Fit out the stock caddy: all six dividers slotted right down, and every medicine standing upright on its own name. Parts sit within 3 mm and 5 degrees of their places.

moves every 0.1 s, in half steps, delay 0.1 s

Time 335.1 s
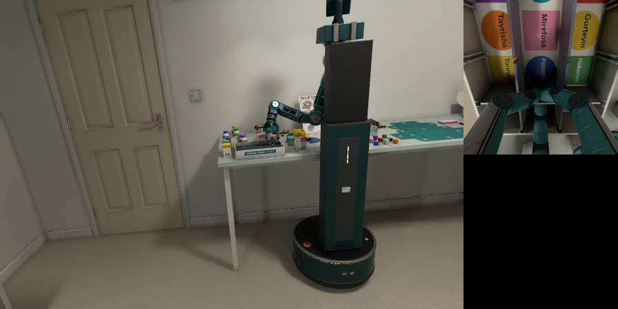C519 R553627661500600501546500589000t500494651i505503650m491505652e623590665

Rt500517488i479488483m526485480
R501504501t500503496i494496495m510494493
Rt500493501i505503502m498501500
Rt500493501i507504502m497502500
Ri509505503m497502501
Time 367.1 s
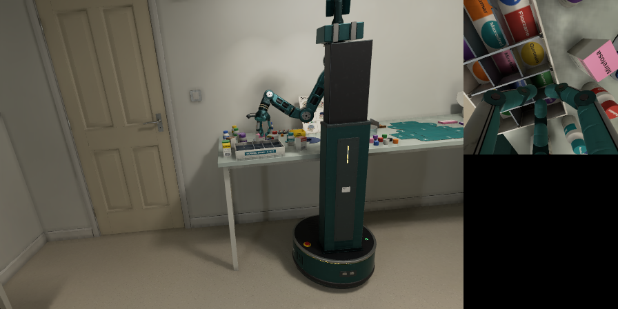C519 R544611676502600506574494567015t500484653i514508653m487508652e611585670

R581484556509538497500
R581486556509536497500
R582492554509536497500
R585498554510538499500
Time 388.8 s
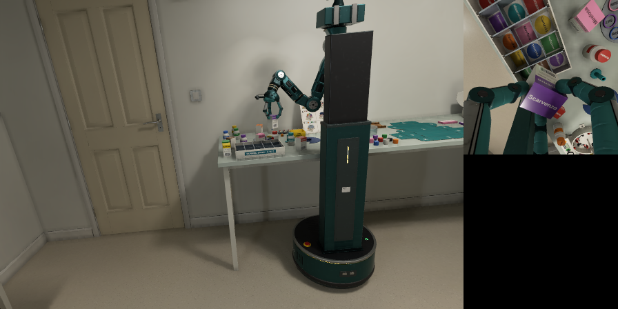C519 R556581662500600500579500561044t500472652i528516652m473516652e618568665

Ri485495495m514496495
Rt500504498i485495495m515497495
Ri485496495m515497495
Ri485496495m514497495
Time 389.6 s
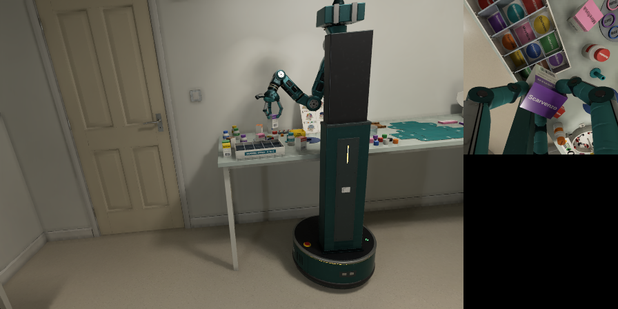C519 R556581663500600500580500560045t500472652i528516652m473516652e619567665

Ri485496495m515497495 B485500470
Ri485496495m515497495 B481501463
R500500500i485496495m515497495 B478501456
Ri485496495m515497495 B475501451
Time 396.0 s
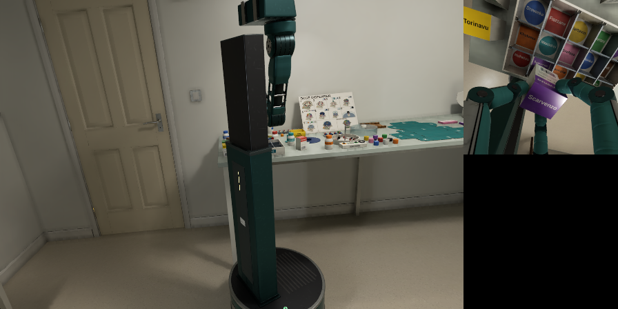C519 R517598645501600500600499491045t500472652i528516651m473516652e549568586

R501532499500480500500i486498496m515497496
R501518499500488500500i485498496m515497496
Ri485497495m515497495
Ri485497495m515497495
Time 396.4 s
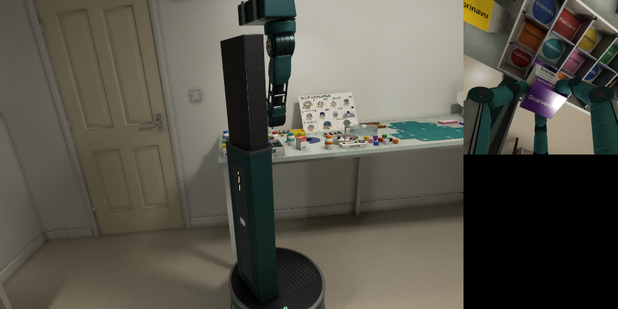C519 R517604645500600500600500504045t500472652i528516651m473516652e550569585

Ri485497495m515497495
Ri485498495m515498495
R499506499i486498495m515498495
R497514497i486498496m514498496
R499526499i485497496m514498496
R500538500i485497495m515497495
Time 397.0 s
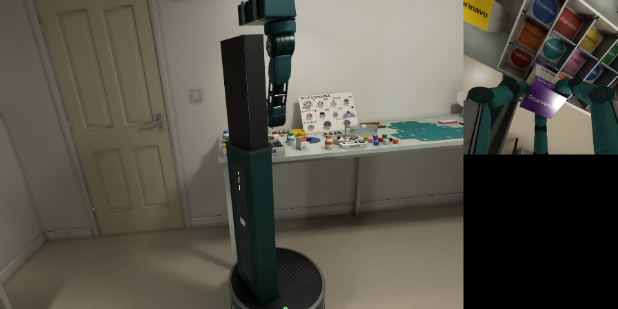C519 R517605644500600500600500504045t500472652i528516651m473515652e550569584

R500546500i484497495m515497495
R500546500i485497495m515497495
R500538500i485498496m514498495
R500526500t500502500i488497497m512497497
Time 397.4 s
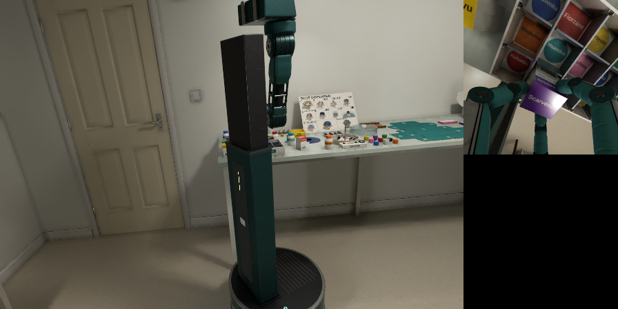C519 R517614644500600500600500504045t500472652i528516651m473515652e550569582

R500514500t500501500i495499499m505499499
R501506499t500499500i501500500m500500501
Rm499500500
Rt500498500i501501500m499501500
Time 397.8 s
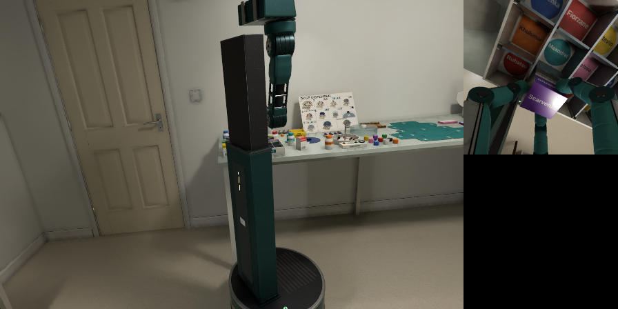C519 R517618644500600500600500504046t500471652i529517652m472516652e551569581

Rt500497500i501501500m498501500
Rt500497500i502501500m497502500
hold
Rt500503501i498499501m504498500
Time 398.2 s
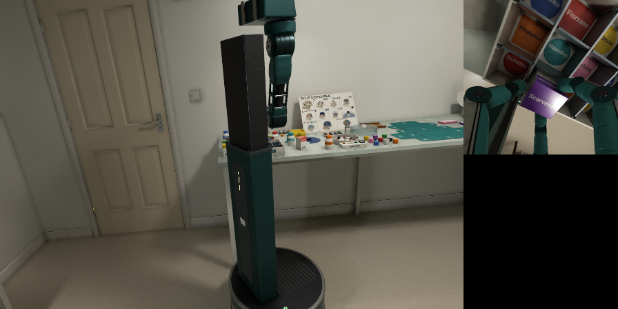C519 R517618644500600500600500504052t500468652i531518652m470517652e551569581

Ri497498501
Rt500504500
Rt500506500i499500500m500500499
Rt500503499i497498499m503498499
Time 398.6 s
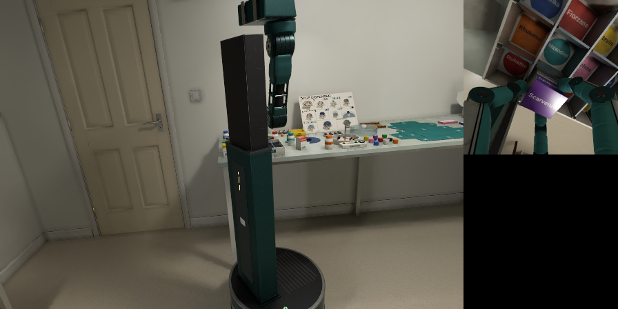C519 R517618644500600500600500504048t500471653i530518653m472516653e551569581

Rt500505498i492495497m508495497
Rt500508496i486492495m513493495
R500500500t500509496i486492495m514492495
Rt500508497
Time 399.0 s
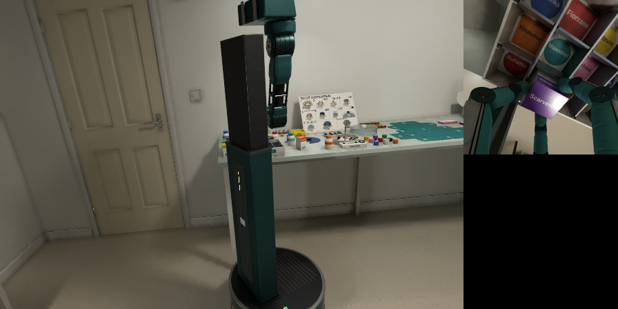C519 R517618644500600500600500504044t500473652i529517652m473515652e551569581

Rm513493496
Rm513493496
Ri486493495m513494495
hold
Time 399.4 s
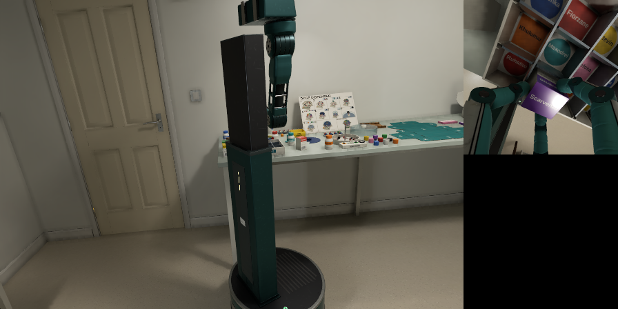C519 R517618644500600500600500504044t500474652i529517652m474515652e551569581

hold
R500498500
R499496499
R496496498i486493495m513494495
R494500497i486493495m513494495
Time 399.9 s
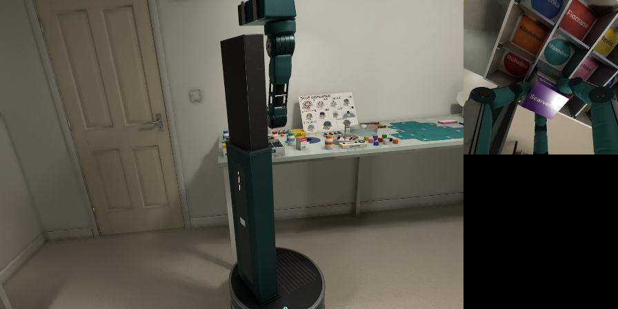C519 R517618644500600500600500504044t500474652i529517652m474515652e551569581

Ri486493495m513494495
R499502499i486493495m513494495
Ri486493495m513494495
R500502500t500505498i491496497m509496497
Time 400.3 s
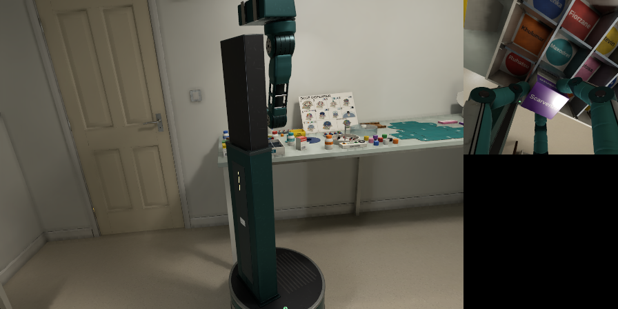C519 R516618644500600500600500504044t500474652i529517652m474515652e551569581

Rt500501500i498499500m502499500
Rt500499500i501500500m499500500
Rt500499500i501501500m499501500
Rt500498500i501501500m499501500
Rt500497500i502501500m498501500
Rt500493500i504502500m496502500
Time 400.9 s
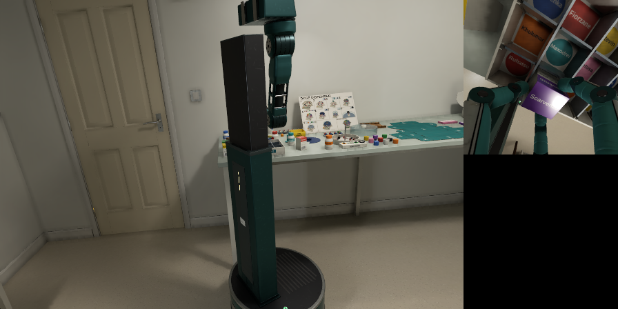C519 R516618644500600500600500504048t500472652i531518652m472516652e551569581

Rt500493500
Ri501501500
Ri499499500
Ri497498500
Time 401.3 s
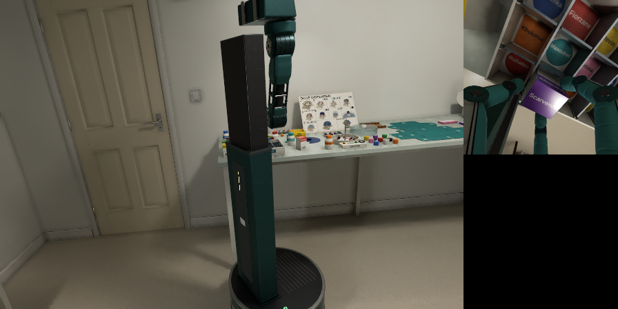C519 R516618644500600500600500504058t500464652i534520652m468518652e551570581

Ri498499500
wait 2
R499476499
R494454500500502500500
R473450506500510500500
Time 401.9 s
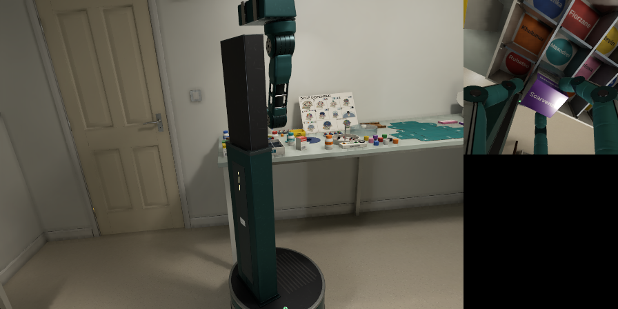C519 R516616644500600500600500504057t500464652i532519652m468518652e551569581

R449462513499520499500t500496500i502501500m497502500
R425482519499528499500t500493500i505503500m494503500
R409498523500534500500
R402508524501538501500
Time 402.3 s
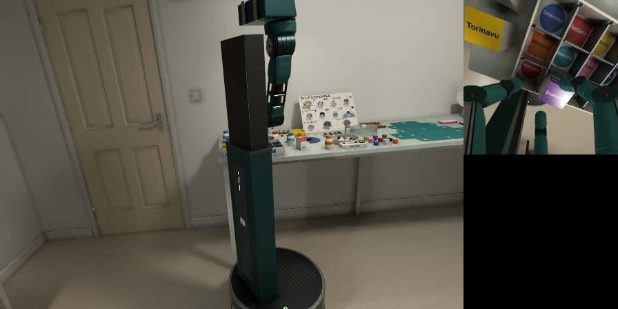C519 R506608646501600500600499490063t500460652i534520653m466520652e547568585

R405512524501536501500
R419510519501530501500
R439508514501524501500
R467504509
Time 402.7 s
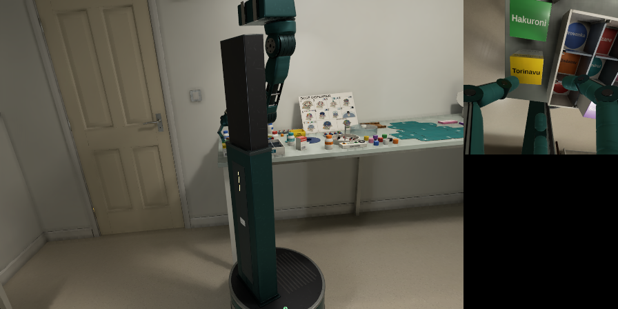C519 R486610651501600500594499465069t500457652i537521652m463522652e538565590

R490502504501504501500
hold
hold
hold
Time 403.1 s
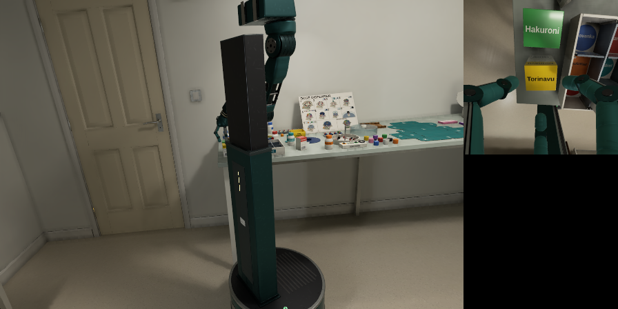C519 R482611652500600500592500460070t500457652i537521652m463522652e535564592

hold
R501510499
R500522497
R500532497
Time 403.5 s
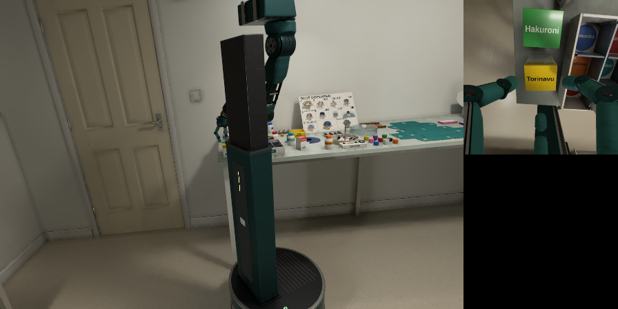C519 R482612652500600500592500460070t500457652i537521652m463522652e536564591

R501536499t500502500i498499500m502499500
R501528499t500508500i496498500m504498500
R500514500t500509500i496498500
Rt500504500i496497500m504498500
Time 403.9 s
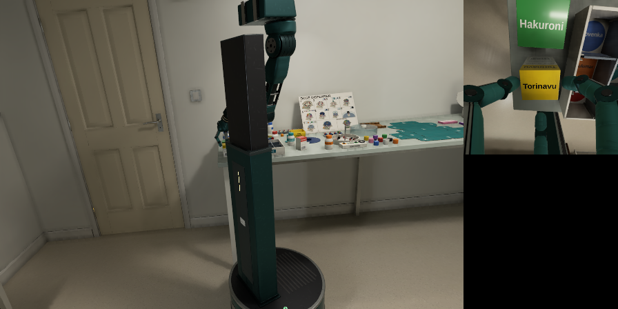C519 R482619651500600500592500460066t500460652i536521652m464521652e536565590

Rt500503500i496497500m504498500
Rt500499500i500500499m504498500
Rt500501500i498499500m502499500
Rt500505499i493496498m506497498
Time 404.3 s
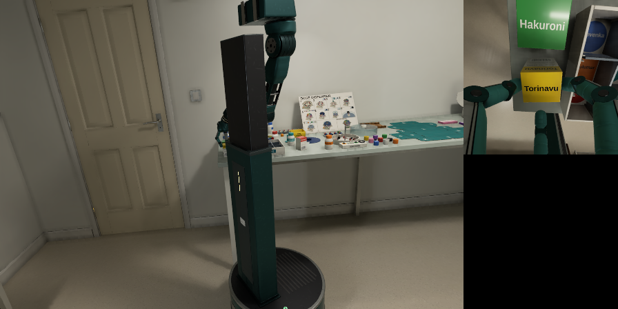C519 R482619651500600500592500460057t500464652i533519653m469518652e536565590

Rt500510498i488493497m510494497
R500496500t500510497i487492496m510494496
R503476500t500511497i486492496m508495497
R508448500t500511497
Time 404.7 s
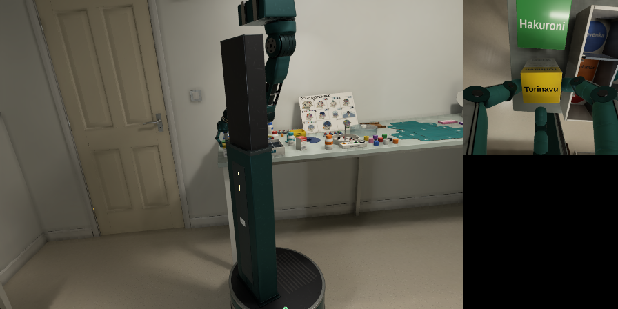C519 R482619651500600500592500460048t500466652i532518652m477513650e536565590

R524424496500502500500m502499500
R543412493i487492496
R567420486499502499500t500509498i488493497m499501501
R587438484499502499500t500508498i490494497m498501501
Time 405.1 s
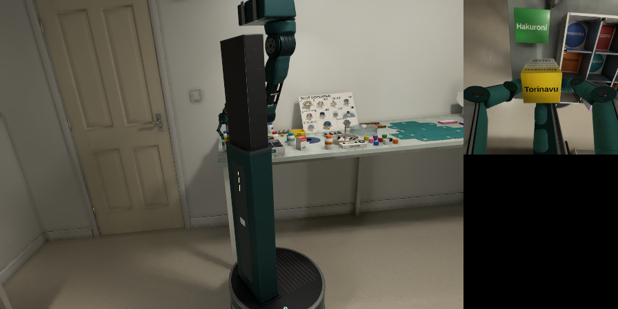C519 R487604651500600501591501459045t500466652i531518652m481511648e538565590

R599458483497504500500t500507498i491494497m497502501
R607474481t500506498i492495498m496502501
R609488482499502499500t500506499i493496499m496502502
R611498480499504499500i493495498m497502501
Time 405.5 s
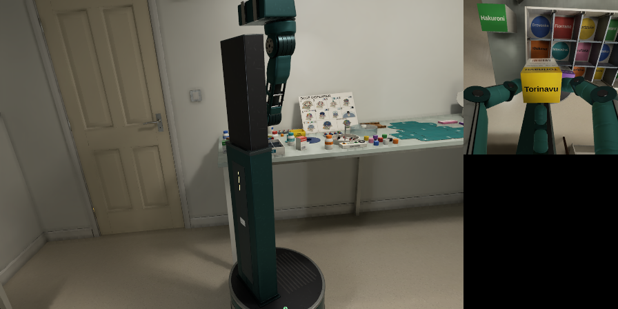C519 R507594648499600500590501457047t500466652i532518652m479512649e546568586

R609504479t500508498i490494497m501500500
R608510480499504499500t500507498i491494498m501500500
R605520483t500506498i492495498m499500500
R597530483i493495498
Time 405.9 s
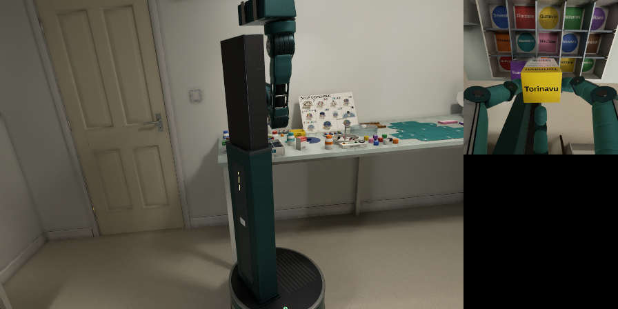C519 R531594644499600500589500455048t500466653i532518653m477513650e553570579

R570538486501502499500t500505499i494496499m497502501
R540540493i493496498m498501500
R518528496t500506499i491495498m501500500
R506510500499500499500t500507498
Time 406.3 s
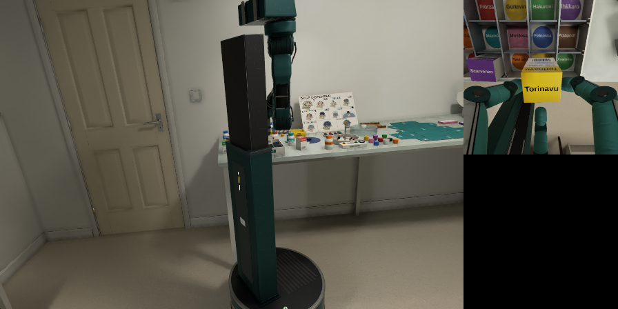C519 R546602641499600500589501454051t500466653i532519653m475515651e556571573

hold
Rt500506498i493495498
Rt500504498i494496498m498501500
R499506499500502500500t500504499
